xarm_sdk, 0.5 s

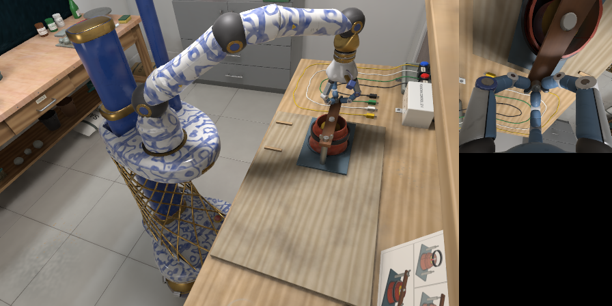R 468 427 972, 0 -1 -100, -97 -23 0, 19, tips 0 -18 133, 17 10 132, -14 8 132. Base. Camera 814 -357 1572, -54 46 -70, 73 68 -12
arm.set_servo_cartesian([468.0, 426.7, 972.3, 179.9, -0.6, -76.5])
arm.set_gripper_position(115)
arm.move_thumb(0.0, -18.0, 132.6)
arm.move_index(16.5, 9.8, 132.3)
arm.move_middle(-13.5, 7.9, 132.3)
base.move(0.0, 0.0, 0.0)

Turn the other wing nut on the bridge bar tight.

arm.set_servo_cartesian([467.7, 427.1, 972.5, 179.8, -0.6, -120.5])
arm.set_gripper_position(0)
arm.move_thumb(0.0, -11.3, 130.0)
arm.move_index(8.2, 4.7, 128.1)
arm.move_middle(-5.6, 3.7, 127.7)
